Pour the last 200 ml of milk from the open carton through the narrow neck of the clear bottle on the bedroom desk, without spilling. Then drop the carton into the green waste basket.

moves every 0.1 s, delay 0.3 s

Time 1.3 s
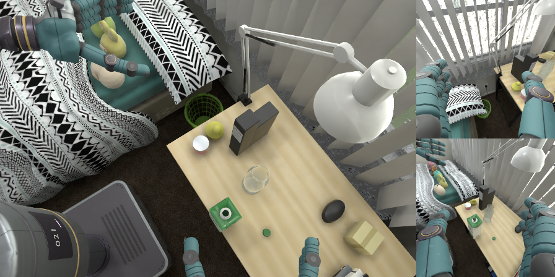C570 R520655241512544589599489493201t500381732i537616735m500616735r463616735e448524161 L448663386592529526524509403202t500620732i537383734m500383734r463383734e335531354

R499519499e501522501 L499519499e501522500
R499519500e501523501 L499520499e501523501
R499520499e501523500 L499520500e501523501
R499522499e503524500 L499521500e502524502
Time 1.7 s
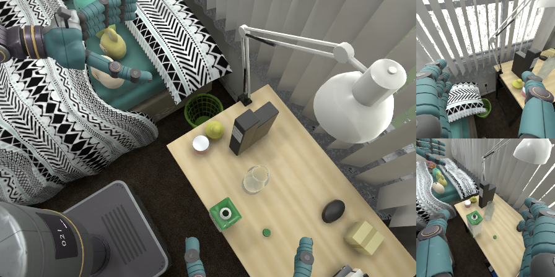C570 R520663241512544589599489493201t500381732i537616735m500616735r463616735e448532161 L448672386592529526524509403202t500620732i537383734m500383734r463383734e335540354

R499520499e502523501 L499520500e501523501
R499519500e501523501 L499520499e501523501
R499519500e501523501 L499519499e501523500
R499521500e502524501 L499521500e502524501
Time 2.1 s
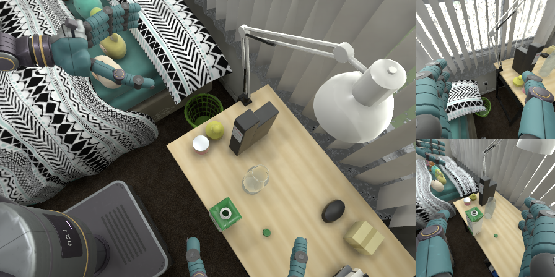C570 R520672241512544589599489493201t500381732i537616735m500616735r463616735e448541161 L448681386592529526524509403202t500620732i537383734m500383734r463383734e335549354

R499520500e501523501 L499520500e501523500
R499516500e498521500 L499516500e499520497
R498510499e497516500 L499509499e498514496
R498504499 L499504499
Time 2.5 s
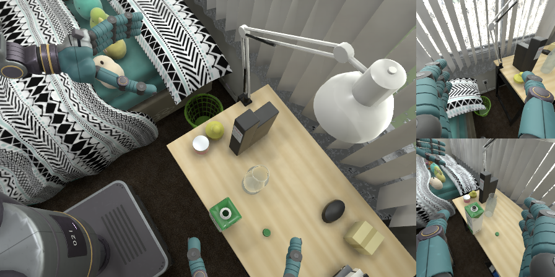C570 R520681241512544589599489493201t500381732i537616735m500616735r463616735e448550161 L448690386592529526524509403202t500620732i537383734m500383734r463383734e335558354

hold
R500499500
hold
hold
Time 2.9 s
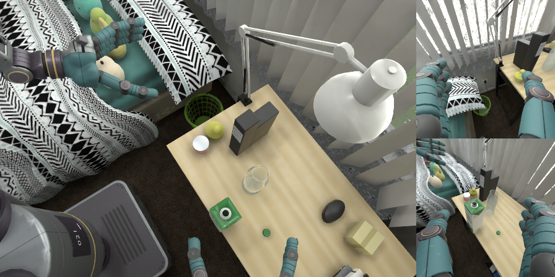C570 R520687241512544589599489492201t500381732i537616735m500616735r463616735e446557161 L448695386592529526524509403202t500620732i537383734m500383734r463383734e334564352

R500497495500502500500 L500499498499502500500t500499500i500501500m500501500r500501500
R501496490500503501500 L502499495499505500500t500493500i500507500m500507500r500507500
R503495482499506501500 L505500491498509501500t500488500i500512500m500512500r500512500
R505494476499508502500 L507502487496512502500t500489500i500511500m500511500r500511500
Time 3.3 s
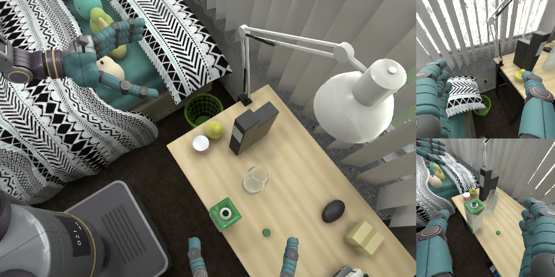C570 R520687241512544589599489493201t500381732i537616735m500616735r463616735e447556161 L448695386592529526524509403202t500620732i537383734m500383734r463383734e335564353

R506492469499511502500 L511503480496516503500t500491500i500511500m500511500r500511500
R508490463498513503500 L514504474497518504500t500493500i500511500m500511500r500511500
R509489459498514503500 L518505466499519505500t500494500i500511500m500511500r500511500
R510489457498515504500 L520505459501519506500t500494500i500511500m500511500r500511500
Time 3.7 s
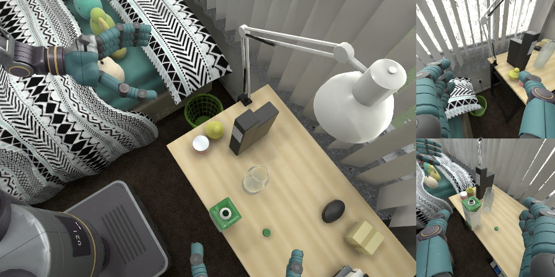C570 R522685235518545588598490485201t500381732i537616735m500616735r463616735e442555160 L450696382594531514513506401185t500608732i537395735m500395735r463395735e334564353

R511489457498515504500 L523506453503519507500t500493500i500511500m500511500r500511500
R511489457498515503500 L524507450504518507500t500492499i500511500m500511500r500511500
R510489457497515503500 L525507449504518507500t500491499i500511500m500511500r500511500
R510489457497515503500 L525506449504518507500t500491499i500512500m500512500r500512500
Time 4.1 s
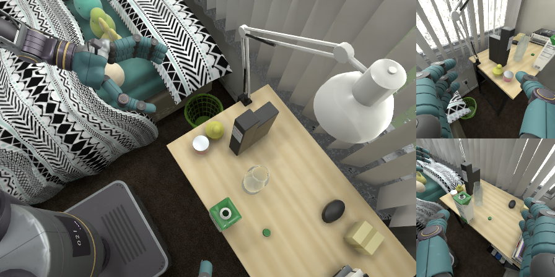C570 R526682219533548581594494466201t500381732i537616735m500616735r463616735e432550156 L457699368592537488485504401163t500600733i537409735m500409735r463409735e337565354

R510488459498515503500 L525506449504519508500t500490500i500505500m500505500r500505500
R510489461498514503500 L525507449504519508500t500490500i500505500m500505500r500505500
R508491468498512503500 L526507449504518507500t500489500
R506492474498510502500 L526506449504517506500t500499500i500501500m500501500r500501500
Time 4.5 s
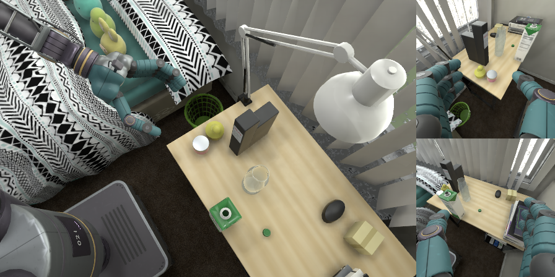C570 R531678201547553571584498446201t500381732i537616735m500616735r463616735e421547154 L468703346582547467460506409139t500590732i537423735m500423735r463423735e345565353

R504494481498507501500 L525506448503515505500t500494500i500505500m500505500r500505500
R502495487499505500500 L525506447502513504500t500498500i500501500m500501500r500501500
R501497494 L524508447500510503500t500494500
R499498498 L524508449499508502500t500489500i500504500m500504500r500504500
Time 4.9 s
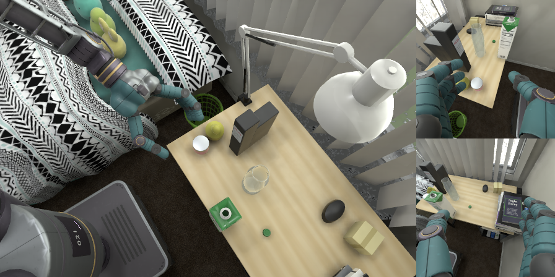C570 R536675187556556561574500432201t500381732i537616735m500616735r463616735e413545154 L478707324565557450437505423125t500580732i537427735m500427735r463427735e360566351

L521507454499506501500t500498500i500499500m500499500r500499500e530513497
L518505461499505500500t500499500
L511503472499503499500t500502500
L507501482499502499500
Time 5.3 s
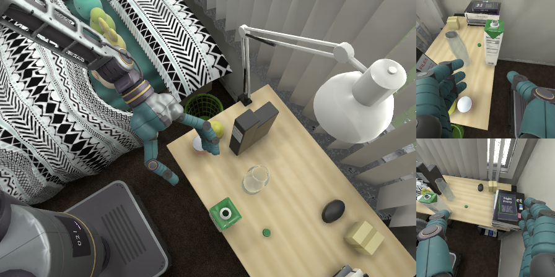C570 R537674183558557558571500429201t500381732i537616735m500616735r463616735e411544154 L488711302553560440424501435117t500575732i537430735m500430735r463430735e376569347

L502499492
L500498498
hold
hold
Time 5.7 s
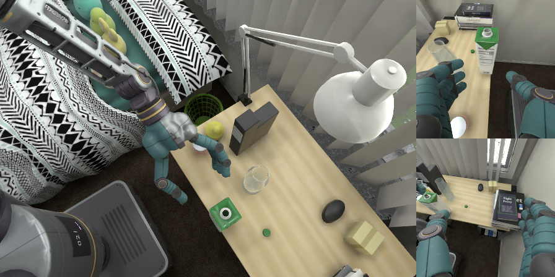C570 R537674183558557558571500429201t500381732i537616735m500616735r463616735e411544154 L494713289548560436420500439117t500574732i537429735m500429735r463429735e384572345

hold
hold
R498497500 L498498501
R497496501 L497497501
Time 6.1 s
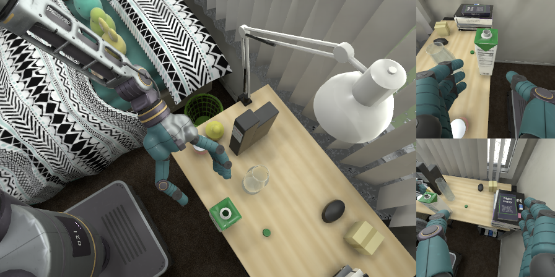C570 R537674183558557558571500429201t500381732i537616735m500616735r463616735e411544154 L495713288549560436420500439117t500574732i537429735m500429735r463429735e384573345

hold
hold
hold
L502501497t500498500i500501500m500501500r500501500
R499498500 L504504493t500493500i500507500m500507500r500507500
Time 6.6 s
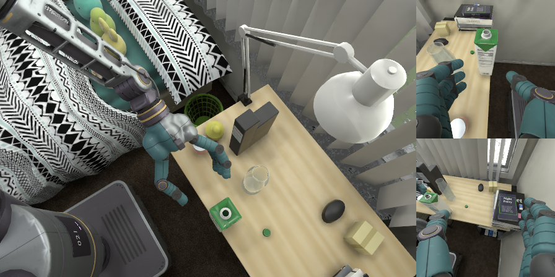C570 R536674183558557558571500429201t500381732i537616735m500616735r463616735e410544154 L494713289549560436421500439117t500574732i537429735m500429735r463429735e383572345

L508509487t500488500i500512500m500512500r500512500
L511513482t500499500i500500499m500500499r500500499
L515518476t500492500i500503500m500503500r500503500
L518521473500499500500t500498500i500503500m500503500r500503500
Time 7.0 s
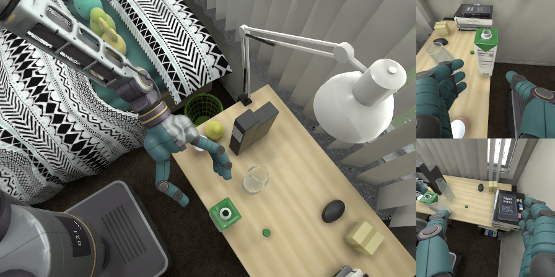C570 R536674183558557558571500429201t500381732i537616735m500616735r463616735e410544154 L495714287549560436420500439113t500572732i537430735m500430735r463430735e385573345

L520522471t500495500e527526503
L519521471t500499500i500501500m500501500r500501500
L516519475t500487498i500506499m500506499r500506499
L514515479t500498500i500502500m500502500r500502500
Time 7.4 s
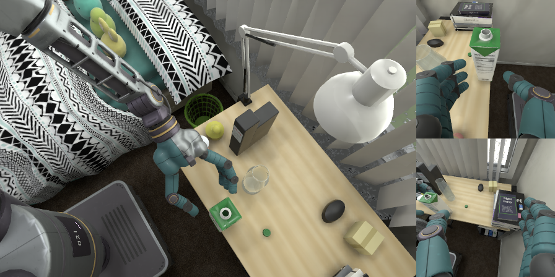C570 R536674183558557558571500429201t500381732i537616735m500616735r463616735e410544154 L502722278548560436420499440099t500564732i537437735m500437735r463437735e394580345

L510511485t500492499i500505500m500505500r500505500
L506506490t500504501i500500501m500500501r500500501
L502501496
Li500499500m500499500r500499500
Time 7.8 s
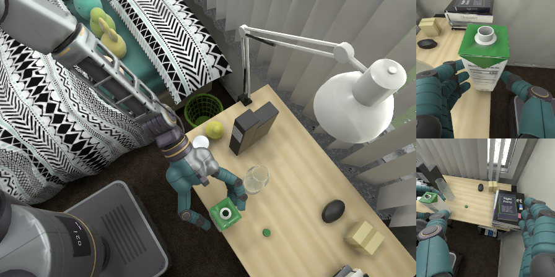C570 R537674183558557558571500429201t500381732i537616735m500616735r463616735e410544154 L509730268548560436420499439087t500557731i537441734m500441734r463441734e404589345

L499498500
hold
hold
hold
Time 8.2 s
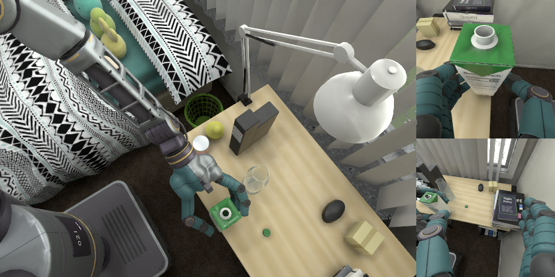C570 R536674183558557558571500429201t500381732i537616735m500616735r463616735e410544154 L511732265549560436421500439090t500560732i537442735m500442735r463442735e406591345

Lt500495500i500505500m500505500r500505500
hold
Lt500495500i500505500m500505500r500505500
Lt500494500i500505500m500505500r500505500
Lt500494500i500505500m500505500r500505500
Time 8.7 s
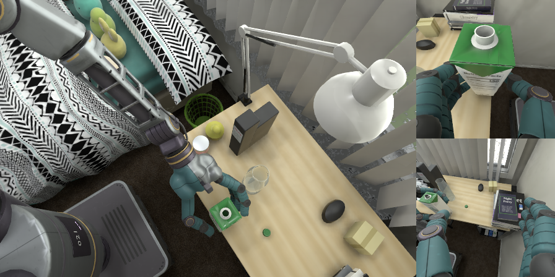C570 R536674183558557558571500429201t500381732i537616735m500616735r463616735e410544154 L512732265549560436421500439089t500560732i537443735m500443735r463443735e406591345

Lt500494500i500505500m500505500r500505500
Lt500494500i500505500m500505500r500505500
Lt500494500i500505500m500505500r500505500
Lt500494500i500505500m500505500r500501500
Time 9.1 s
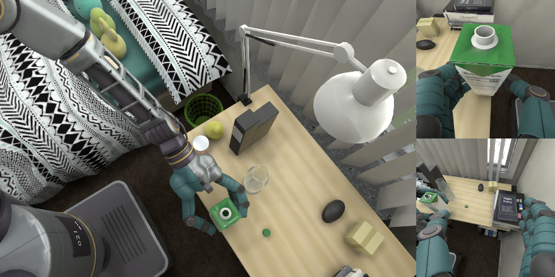C570 R536674183558557558571500429201t500381732i537616735m500616735r463616735e410544154 L512732265549560436421500439076t500553732i537449735m500449735r463449735e406592345

Lt500499500i500505500m500505500r500499500
Lt500500499i500505500m500500499
Li500505500
Li500505500
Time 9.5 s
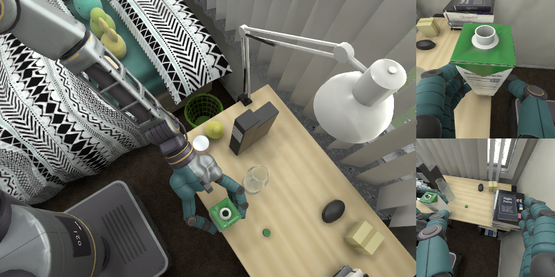C570 R536674183558557558571500429201t500381732i537616735m500616735r463616735e410544154 L512732265549560436421500439065t500548733i537455735m500454735r463453735e406592345

Lt500495499i500501499m500503500r500502499
Lt500488498i500503499m500506500r500505499
Lt500483496i500506498m500508499r500508498
Lt500483496i500508498m500508499r500508499
Lm500509498r500509499
Lt500484496i500508498m500510498
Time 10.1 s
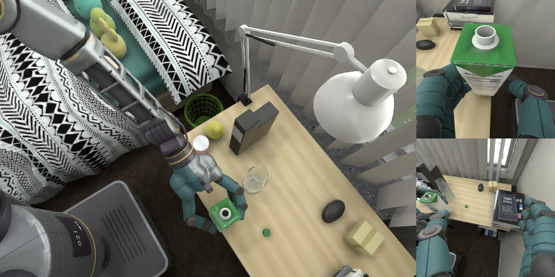C570 R536674183558557558571500429201t500381732i537616735m500616735r463616735e410544154 L512732265549560436421500439064t500547732i537459735m500455734r463453734e406592345

hold
hold
L499493500
L499488499500500499500
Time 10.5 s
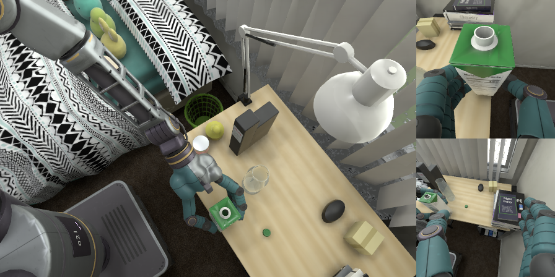C570 R536674183558557558571500429201t500381732i537616735m500616735r463616735e410544154 L512732265549560436421500439062t500546732i537461734m500456734r463454735e406591345

L502478495500500496500
L504470491500500494500e489495506
L506464488498500493500
L508466487496498493500
L509471488494496495500
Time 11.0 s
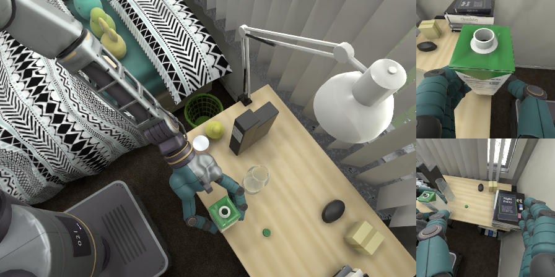C570 R537674183558557558571500429201t500381732i537616735m500616735r463616735e410544154 L512729264550559437421502439062t500546732i537462734m500456734r463454735e404590345

L507479490492493498500
L506485494489490502500
L504491496487488506500
L503493498486488507500i500505499r500508498
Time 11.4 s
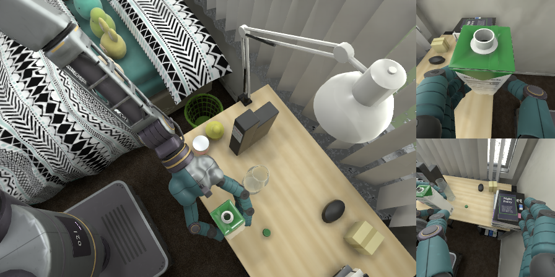C570 R536674183558557558571500429201t500381732i537616735m500616735r463616735e410544154 L516716259557552436423506436062t500546732i537462734m500456734r463454735e399588349

L503493498486488507500
L504493499486488508500
L503493497487488508500
L503493497487488508500
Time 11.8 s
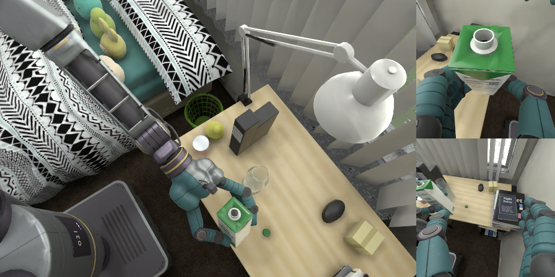C570 R537674183558557558571500429201t500381732i537616735m500616735r463616735e410544154 L519712257564546438435489425062t500546732i537462734m500456734r463454735e399591352

L503493496487488508500
L504493498487488508500
L504492497487488507500
L503492498488488508500
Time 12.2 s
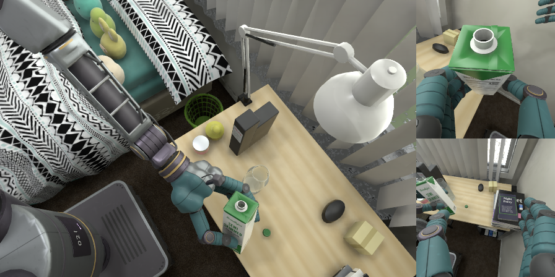C570 R537674183558557558571500429201t500381732i537616735m500616735r463616735e410544154 L522710256569542441451467419061t500545732i537462734m500455734r463454735e399592352

L503492497487488508500
L504492497487488508500
L504493498487488508500
L506492499487489507500
